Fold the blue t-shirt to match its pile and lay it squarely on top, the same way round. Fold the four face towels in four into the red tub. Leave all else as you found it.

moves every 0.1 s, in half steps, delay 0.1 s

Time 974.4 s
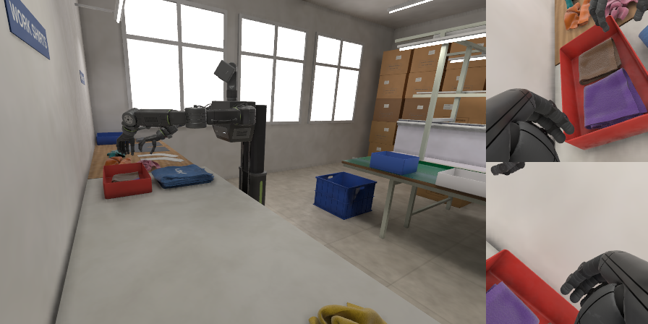C513 R358570596470594483418465454045t512511604i518568605m503568605r489569602l477571591e386530690 L361561538504600497578494437039t512487604i518435605m503435605r489435602l476433592e449514515

hold
B500501500
B499505500
B497511500
B495517500
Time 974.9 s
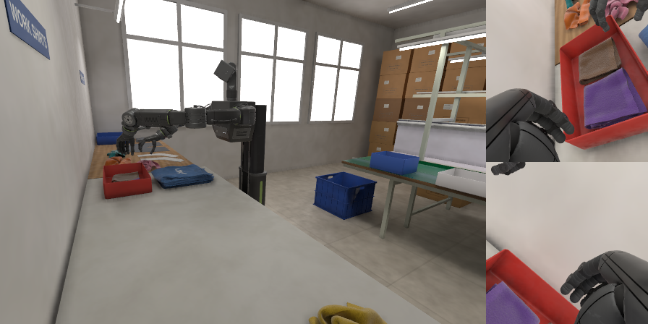C513 R359571595470594483418465454045t512511604i518568605m503568605r489569602l477571591e388530689 L362561537505600496578494437039t512487604i518435605m503435605r489435602l476433592e451514513

B493523500
B492529500
B491535500
B490540500
B488544500
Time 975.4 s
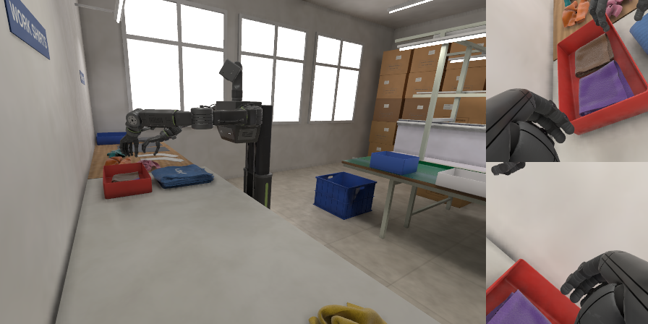C513 R369570585470594483418465454045t512511604i518568605m503568605r489569602l477571591e399530677 L372561527504600496578494438039t512487604i518435605m503435605r489435602l476433592e462514502

B487549500
B485553500
B484557500
B483561501
B483565501
